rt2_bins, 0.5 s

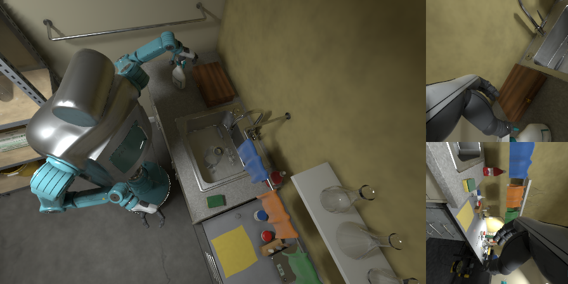R 347 -238 215, 51 -59 -63, 84 50 21, 45, tips 15 16 125, 21 77 125, 4 77 126. L 96 612 326, -16 21 -96, -78 -62 0, 62, tips 15 -8 124, 21 -85 126, 4 -85 125. Base. Camera 467 -227 1278, -3 42 -91, 91 39 15

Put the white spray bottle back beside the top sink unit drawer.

0 128 128 128 128 128 128 135 128 128 128 128 128 128 128 128 128 154 92 125 128 129 58 84 128 128 128 128 127 128 128 127 128 128 128 128
